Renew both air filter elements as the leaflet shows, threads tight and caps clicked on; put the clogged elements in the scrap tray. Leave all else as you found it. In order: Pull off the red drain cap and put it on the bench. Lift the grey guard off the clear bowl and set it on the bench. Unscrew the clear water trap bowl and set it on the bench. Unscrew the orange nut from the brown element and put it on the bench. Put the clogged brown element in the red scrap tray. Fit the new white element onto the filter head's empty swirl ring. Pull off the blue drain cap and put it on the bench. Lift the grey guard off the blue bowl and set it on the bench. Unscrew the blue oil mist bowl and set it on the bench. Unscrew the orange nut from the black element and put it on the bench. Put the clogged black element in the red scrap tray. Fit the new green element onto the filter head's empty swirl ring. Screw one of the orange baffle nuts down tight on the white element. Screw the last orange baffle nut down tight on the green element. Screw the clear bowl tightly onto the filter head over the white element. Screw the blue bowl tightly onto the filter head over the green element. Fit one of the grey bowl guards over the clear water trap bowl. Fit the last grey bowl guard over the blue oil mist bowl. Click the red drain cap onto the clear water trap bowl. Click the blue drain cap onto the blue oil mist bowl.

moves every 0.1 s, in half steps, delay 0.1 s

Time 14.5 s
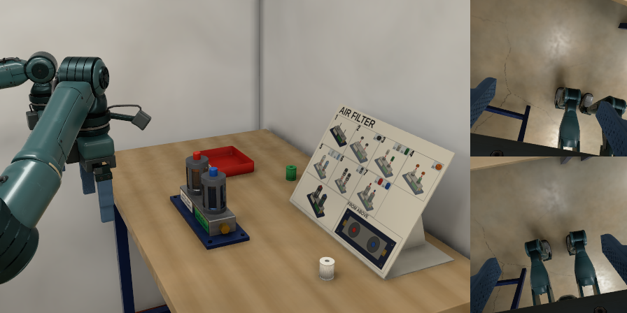C521 R437596460499600500548500412110e425576395 L391611545500600500547500412110e320569525

hold
R500496500 L500496500
R500488500e500488500 L500488500e500488500
R500478500e502478498 L500478500e500476500
R500468500e502468498 L500468500e498466500
R500460500e500460500 L500460500e500462500
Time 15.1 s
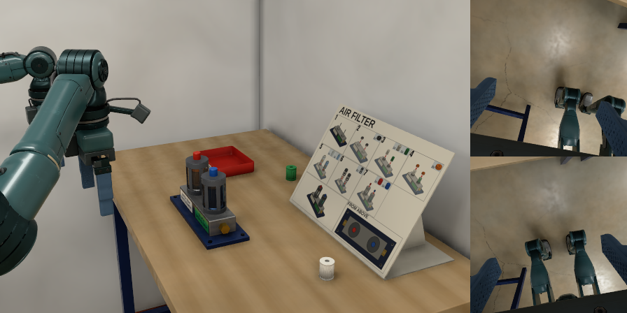C521 R437592460499600500548500412110e425571395 L391606545500600500547500412110e320565525

R500452500e496454503 L500452500e502456498
R500450500e495454505 L500450500e502456498
R500452500e496456503 L500452500e502458498
R500460500e500460500 L500460500e500460500
R500462500e502462500 L500462500e500460500
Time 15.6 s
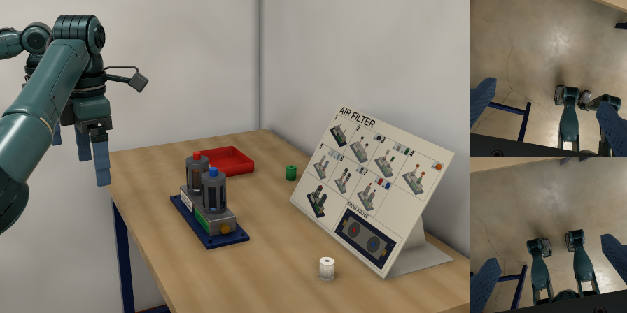C521 R437579460499600500548500412110e424559395 L391593545500600500547500412110e320553524

R500460500e500460500 L500460500e500460500
R500462500e500460500 L500462500e500460500
R500462500e500460500 L500460500e500460500
R500462500e502462500 L500462500e500462502
R500460500e500460500 L500462500e500462502
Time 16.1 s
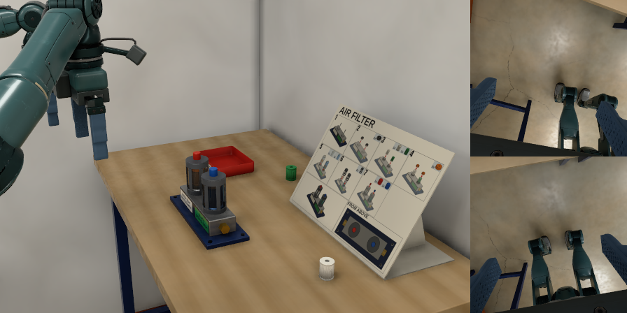C521 R437567460499600500548500412110e424548395 L391581545500600500547500412110e320542524

R500460500e500460500 L500460500e500460500
R500460500e500460500 L500458500e500458500
R500462500e500460500 L500462500e500460500
R500460500e500460500 L500462500e500460500
R500460500e500460500 L500460500e500460500
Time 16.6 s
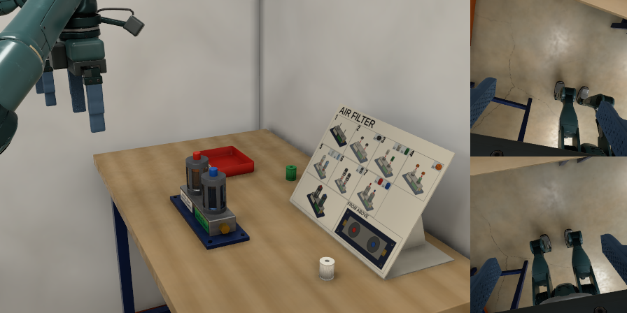C521 R437555460499600500548500412110e424537395 L391570545500600500547500412110e320531524

R500460500e500462500 L500460500e500460500
R500462500e500462500 L500462500e500460500
R500466502e502462500 L500464500e498462502
R500472500e507464495 L500472500e497464505
R500482500e505476495 L500482500e498474502
